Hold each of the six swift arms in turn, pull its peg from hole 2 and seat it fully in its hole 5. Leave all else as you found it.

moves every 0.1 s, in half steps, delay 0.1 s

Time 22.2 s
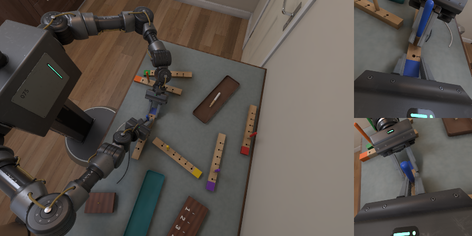C569 R473708327544558569584500446011e419638229 L474714334474557422405500531034e463663443

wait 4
R500498500 L500508500504500498500
R500496500 L499514502507500498500
R500492500 L499516502
R500486500
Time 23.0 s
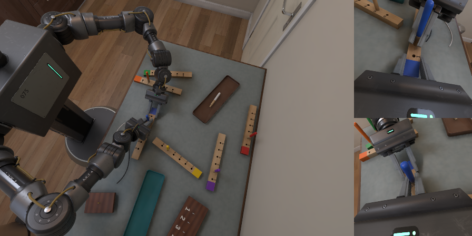C569 R473708327545558568584500446011e419638229 L474714334474558423405500532034e463662443

R500478500e499480502
R500472500e497474500
R500476500e497478500 L499512502
R500482500 L499508502500500500500
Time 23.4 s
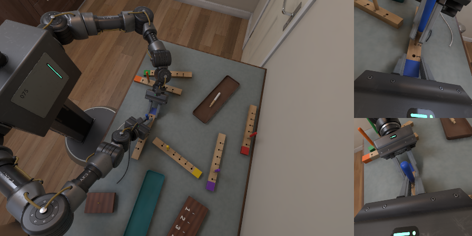C569 R473703328545557569584500446011e418634229 L474714334474559423405500532034e463662443

R501488498 L499506502
R501492498
hold
hold
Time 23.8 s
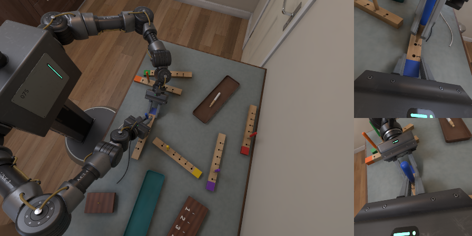C569 R473700327544557569584500446011e418632229 L474714334474559423405500532034e463662443

hold
R495496484
R488492463
R481492435
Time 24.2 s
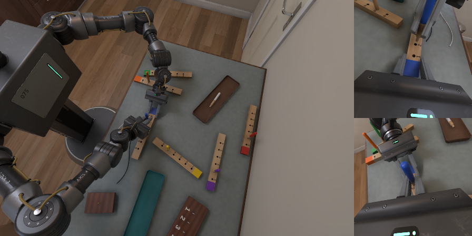C569 R473700325545557569584500446011e416631226 L474714334474559423405500532034e463662443

R473496417
R472502411e440494434
R475506418
R484508442500500500500
